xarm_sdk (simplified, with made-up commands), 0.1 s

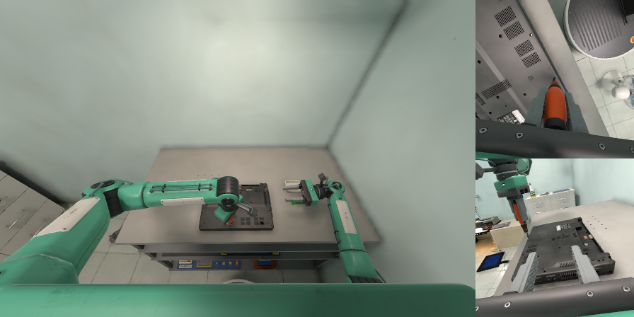R 525 -228 119, -1 99 -12, 100 1 0, 50. L 411 30 120, 0 0 -100, -80 61 0, 26. Base. Head 0 46. Camera 135 -1 759, 69 0 -72, 0 -100 0
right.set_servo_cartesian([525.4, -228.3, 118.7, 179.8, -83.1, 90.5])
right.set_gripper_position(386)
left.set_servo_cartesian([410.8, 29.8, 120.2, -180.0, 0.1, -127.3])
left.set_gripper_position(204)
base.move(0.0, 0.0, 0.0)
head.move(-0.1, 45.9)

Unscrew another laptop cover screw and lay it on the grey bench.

right.set_servo_cartesian([525.6, -228.2, 118.4, 180.0, -83.1, 90.2])
left.set_servo_cartesian([410.9, 30.2, 119.9, -180.1, 0.1, -114.8])
left.set_gripper_position(0)
base.move(-0.1, -0.1, 0.0)
